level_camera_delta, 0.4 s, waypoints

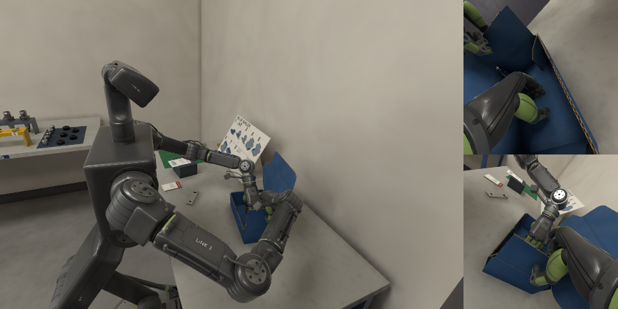R 163 643 771, -6 97 25, -24 -25 94, 30, tips 18 15 108, 16 77 108, 6 44 75, -10 40 62, -22 39 60. L 119 752 877, 1 100 1, -31 -1 95, 31, tips 14 -23 124, 21 -68 125, 4 -69 125, -12 -70 121, -27 -72 109. Base. Camera 1569, 2 45 89, 100 -5 0

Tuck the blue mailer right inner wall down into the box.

R500498500501501502485t493513490i500500500m500500500r501494499l501500499 L497510498498500501499t502494499i500491502m500499500r500499500l500500500 B500500500
